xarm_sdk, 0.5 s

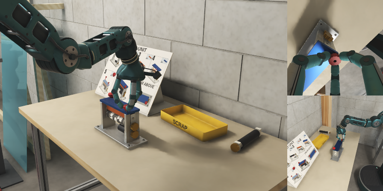R 611 6 153, -19 2 -98, -97 14 19, 22, tips 0 -20 152, 16 9 151, -16 9 152. Base. Camera -216 -612 552, 79 52 -33, 55 -83 0
arm.set_servo_cartesian([611.2, 5.8, 153.0, 168.8, -0.3, -98.1])
arm.set_gripper_position(126)
arm.move_thumb(0.0, -20.3, 151.8)
arm.move_index(16.3, 9.4, 151.5)
arm.move_middle(-16.3, 9.4, 151.8)
base.move(0.0, 0.0, 0.0)

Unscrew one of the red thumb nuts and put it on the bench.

arm.set_servo_cartesian([612.7, 7.0, 153.2, 168.7, -0.1, -98.2])
arm.set_gripper_position(40)
arm.move_thumb(0.0, -12.5, 148.6)
arm.move_index(8.6, 5.2, 147.3)
arm.move_middle(-8.2, 4.9, 147.4)
base.move(-0.1, 0.0, 0.0)
